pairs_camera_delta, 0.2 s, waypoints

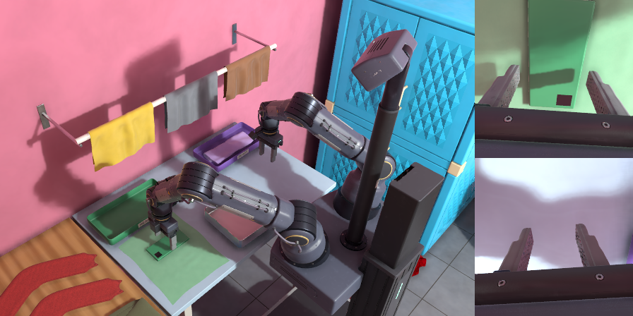R 122 -10 1930, -2 76 65, -71 -47 53, 50. L -255 288 1685, -2 76 65, 70 47 -54, 80. Base. Camera 1351, 2 -76 -65

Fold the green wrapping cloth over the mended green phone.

R: position x=+0 y=+0 z=+0 | L: position x=-20 y=-7 z=-11 rotation rx=+0.0 ry=+0.1 rz=+0.0 grip=-3 | base forward=+0 left=+0 turn_left=+0.0
